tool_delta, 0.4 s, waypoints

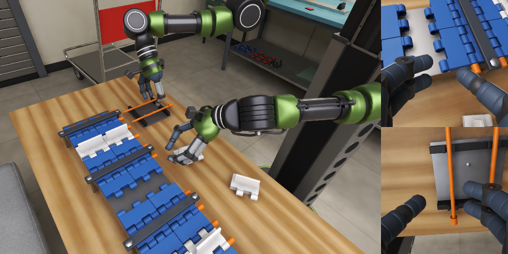R -98 481 659, 0 100 0, -64 0 77, 39, tips 0 -29 145, 12 28 147, -12 28 147. L -15 465 406, -70 66 -27, -35 0 94, 25, tips 0 22 145, 12 -20 146, -12 -20 147. Base. Camera 581, 4 68 74, 100 -7 0

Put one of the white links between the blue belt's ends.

R499500500500500500501t500500500i500501500m500501500 L431553457511494490515t500507500i500493500m500493500 B500500500
